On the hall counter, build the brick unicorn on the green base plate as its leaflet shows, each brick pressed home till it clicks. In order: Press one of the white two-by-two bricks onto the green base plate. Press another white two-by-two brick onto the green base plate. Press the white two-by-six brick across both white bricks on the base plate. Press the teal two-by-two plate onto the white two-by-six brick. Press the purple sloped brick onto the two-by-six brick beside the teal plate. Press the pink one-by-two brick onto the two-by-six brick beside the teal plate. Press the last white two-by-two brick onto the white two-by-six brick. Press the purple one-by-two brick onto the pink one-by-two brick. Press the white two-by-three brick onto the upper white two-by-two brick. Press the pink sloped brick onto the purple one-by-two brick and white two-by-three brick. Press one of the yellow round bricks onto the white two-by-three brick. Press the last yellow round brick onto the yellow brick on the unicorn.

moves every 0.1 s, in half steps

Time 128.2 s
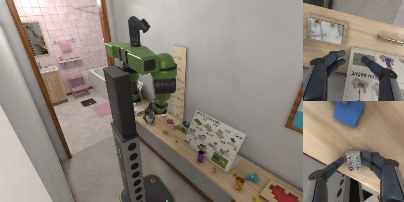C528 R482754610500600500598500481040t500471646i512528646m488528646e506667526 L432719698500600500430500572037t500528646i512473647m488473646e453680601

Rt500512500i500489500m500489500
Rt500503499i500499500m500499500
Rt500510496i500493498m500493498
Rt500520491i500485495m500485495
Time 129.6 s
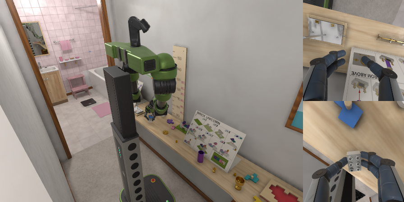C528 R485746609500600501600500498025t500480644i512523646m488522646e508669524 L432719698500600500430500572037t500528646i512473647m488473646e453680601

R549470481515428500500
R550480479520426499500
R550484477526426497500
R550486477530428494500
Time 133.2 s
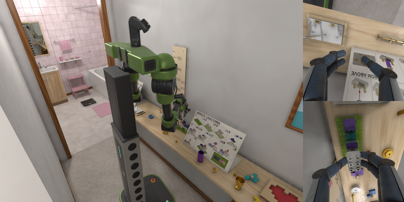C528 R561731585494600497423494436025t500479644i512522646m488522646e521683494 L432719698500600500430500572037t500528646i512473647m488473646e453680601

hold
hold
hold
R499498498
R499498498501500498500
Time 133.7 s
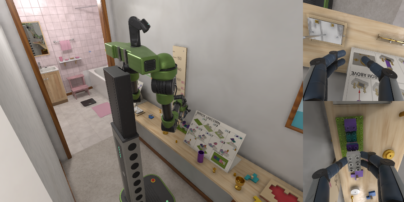C528 R562732585494600497423494436025t500479644i512522646m488522646e521683494 L432719698500600500430500572037t500528646i512473647m488473646e453680601

R498502499503500497500
R496506499505502495500
R496514499503502497500
R497522497
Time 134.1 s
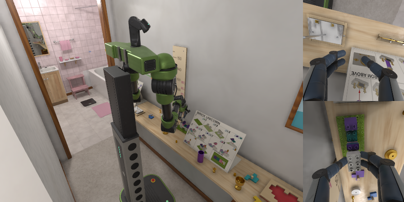C528 R561733585496600499423496436025t500479644i512522646m488522646e521684493 L432719698500600500430500572037t500528646i512473647m488473646e453680601

R499526496
R500524494
R501518496
R501516496
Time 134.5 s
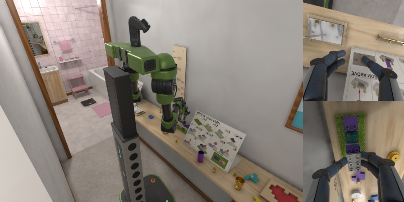C528 R561737585496600499423496436025t500479644i512522646m488522646e521684492 L432719698500600500430500572037t500528646i512473647m488473646e453680601

R499518496
R498520494
Rt500522491i500478491
R498516494
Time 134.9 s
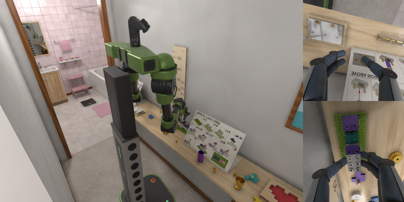C528 R561739585497600499423497436025t500479644i512522646m488521646e521684492 L431719698500600500430500572037t500528646i512473647m488473646e453680601

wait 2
R499504496500500500500t500517494i500484495m500483494
R499500498t500506499i500494499m500494499
R499498498t500499500i500501500m500501500
Rt500498500i500502500m500502500
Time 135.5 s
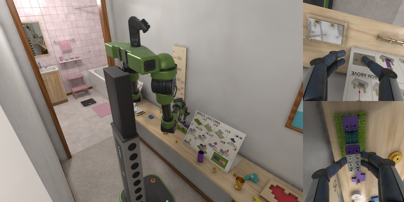C528 R561739585496600499423497437029t500478645i512523646m488523646e521684492 L432719698500600500430500572037t500528646i512473647m488473646e453680601

Rt500497500i500503500m500503500
hold
hold
R499496496t500498500m500501500
R497480497t500498500i500501500m500501500
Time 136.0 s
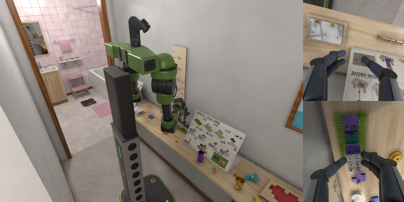C528 R561739585496600499423497436033t500475645i512526646m488525646e521684492 L432719698500600500430500572037t500528646i512473647m488473646e453680601

R495462497500506500500t500497500m500501500
R485446498499522498500m500501500
R474442496499544498500t500496500i500504500m500504500
R464454495499562496500
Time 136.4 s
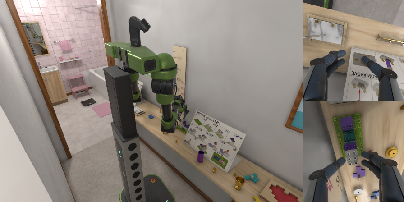C528 R559732585497600499416497445038t500472645i512527646m488527646e520684493 L432719698500600500430500572037t500528646i512473647m488473646e453680601

R457470495499572496500
R453484496497574497500
R453492496497576497500
R453500496499576498500
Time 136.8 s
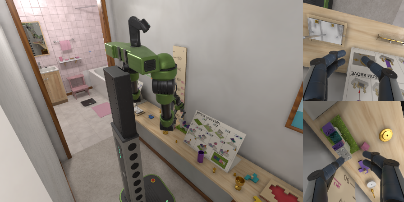C528 R552728584498600500401498485043t500470645i512530646m488530646e518683497 L432719698500600500430500572037t500528646i512473647m488473646e453680601

R453508496499578498500
R455518495499576498500
R455530495499574498500
R459552494501568498500
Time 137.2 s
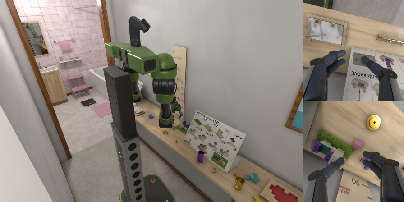C528 R544730584499600500405499530043t500469645i512530646m488530646e516681503 L432719698500600500430500572037t500528646i512473647m488473646e453680601

R466568495501558498500
R478568495499538498500
R489556497498520501500
R495534497
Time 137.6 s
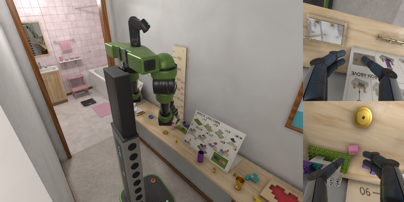C528 R540742583501600500416501554043t500469645i512530646m488530646e516679506 L432719698500600500430500572037t500528646i512473647m488473646e453680601

hold
hold
R499498496
hold
R499502496
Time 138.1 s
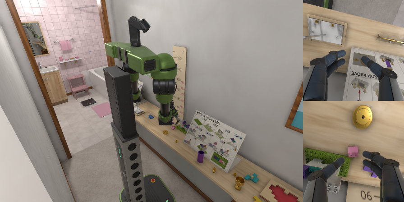C528 R539744583500600500417500555043t500469645i512530646m488530646e516679507 L432719698500600500430500572037t500528646i512473647m488473646e453680601

R501518498
R501538498
R501552498
R499554496
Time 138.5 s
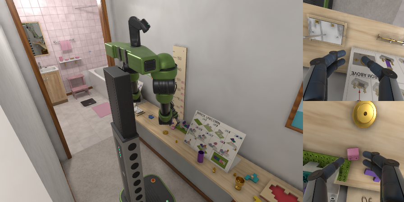C528 R540750583500600500417500555043t500469645i512530646m488530646e516678508 L432719698500600500430500572037t500528646i512473647m488473646e453680601

R499542496
R499526496
R499510498
hold
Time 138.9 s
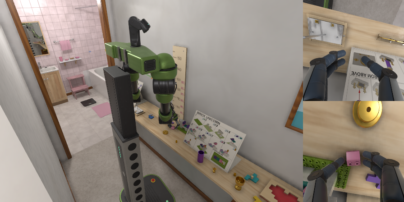C528 R540755583500600500417500555043t500469645i512530646m488530646e516678509 L432719698500600500430500572037t500528646i512473647m488473646e453680601

hold
Rt500503500i500497500m500496500
Rt500511500i500489500m500489500
Ri500489500m500489500
Rt500501500i500499500m500499500
Rt500505499i500497499m500496499
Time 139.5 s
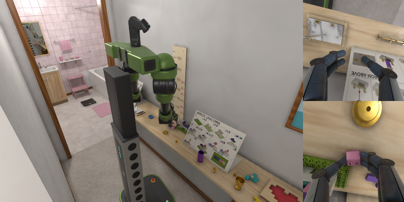C528 R540755583500600500417500555029t500476645i512523647m488522647e516678509 L432719698500600500430500572037t500528646i512473647m488473646e453680601

Rt500513495i500491497m500490497
Rt500520492i500484495m500484495
hold
Rt500518493i500483495m500483494
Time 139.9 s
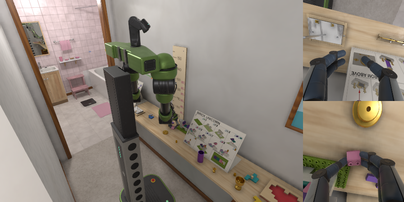C528 R540755583500600500417500555026t500479644i512522646m488522646e516678509 L432719698500600500430500572037t500528646i512473647m488473646e453680601

hold
hold
hold
R499480496500498500500
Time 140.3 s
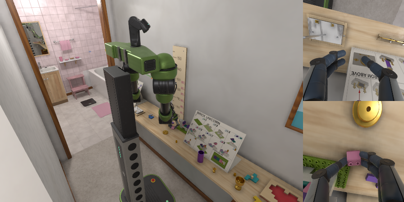C528 R540755583500600500417500555026t500479644i512522646m488522646e516678509 L432719698500600500430500572037t500528646i512473647m488473646e453680601

R498462494500496500500
R494440485500482500500
R493432473498466501500
R500434467499446502500
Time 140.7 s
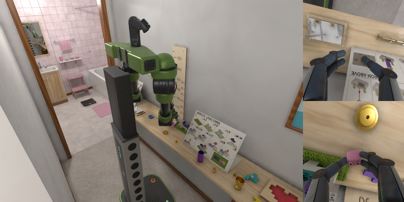C528 R539747582500600500412500547026t500479644i512522646m488522646e515680504 L432719698500600500430500572037t500528646i512473647m488473646e453680601

R511442470499434502500
R525450477499426502500
R535454485499424502500
R545454490499424502500
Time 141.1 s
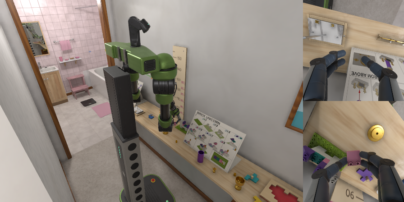C528 R542737578499600499400499508026t500479644i512522646m488522646e515684494 L432719698500600500430500572037t500528646i512473647m488473646e453680601

R550454495501424502500
R556454502501424502500
R562456507501426504500
R575460518501428504500
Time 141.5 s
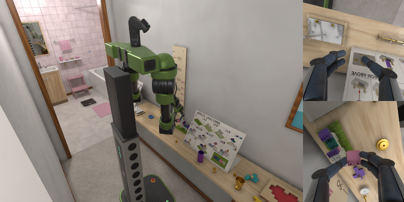C528 R551730578498600497407497464026t500479644i512522646m488522646e517685489 L432719698500600500430500572037t500528646i512473647m488473646e453680601

R583470526501434504500
R566496522501452502500
R538518511500474500500
R513522501502490499500
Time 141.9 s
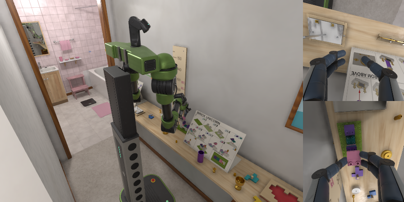C528 R563728582497600496422495437026t500479644i512522646m488522646e521684492 L432719698500600500430500572037t500528646i512473647m488473646e453680601

hold
hold
hold
R499500498
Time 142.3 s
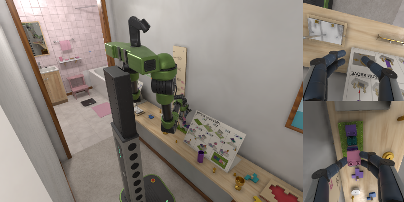C528 R563730582497600497423496436026t500479644i512522646m488522646e521684492 L432719698500600500430500572037t500528646i512473647m488473646e453680601

hold
R501504498
R500508494
R500514494
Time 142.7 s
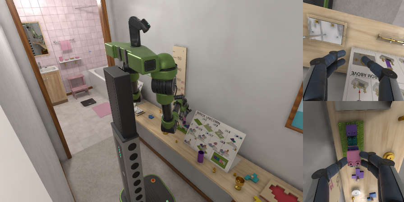C528 R564730582497600497423496436026t500479644i512522646m488522646e521684492 L432719698500600500430500572037t500528646i512473647m488473646e453680601

R498514494
R498512499t500517494i500483494
R496512501
R496516501
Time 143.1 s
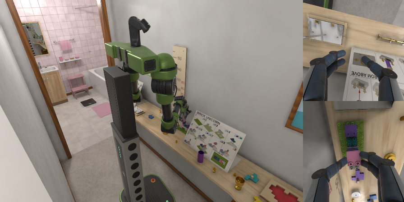C528 R563733582497600497423496436026t500479644i512522646m488522646e521684491 L432719698500600500430500572037t500528646i512473647m488473646e453680601

R497520497
R498518494
R498516494
hold
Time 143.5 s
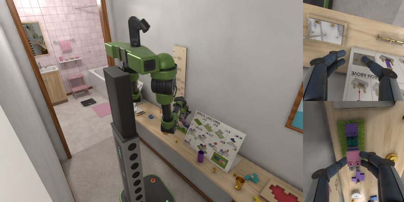C528 R563734582498600498423497436026t500479644i512522646m488522646e521684491 L431719698500600500430500572037t500528646i512473647m488473646e453680601

hold
R499504496t500513496i500487496m500487496
R497500497500500500500t500504499i500495499m500495499
R498498499t500499500i500501500m500501500
Rt500498500i500502500m500502500
